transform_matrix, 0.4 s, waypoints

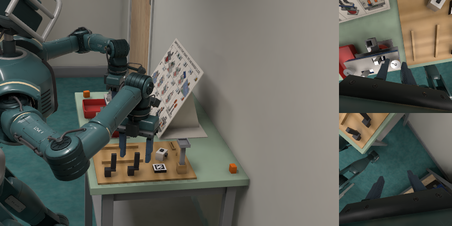R 369 -302 189, 0 0 -100, 86 -51 0, 64. L 379 167 136, 0 0 -100, -42 -91 0, 33. Base. Camera 125 -1615 930, 22 88 -41, 97 -21 7
right matrix: 0.508 0.861 -0.003 0.369 0.861 -0.508 0.002 -0.302 0.001 -0.004 -1.000 0.189; gripper: 0.064
left matrix: 0.906 -0.423 0.001 0.379 -0.423 -0.906 0.004 0.167 -0.001 -0.004 -1.000 0.136; gripper: 0.033
base: 0.000 0.000 0.000

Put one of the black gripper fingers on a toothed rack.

right gripper: 0.063
left matrix: 1.000 0.002 0.003 0.370 0.002 -1.000 0.006 0.109 0.003 -0.006 -1.000 0.162
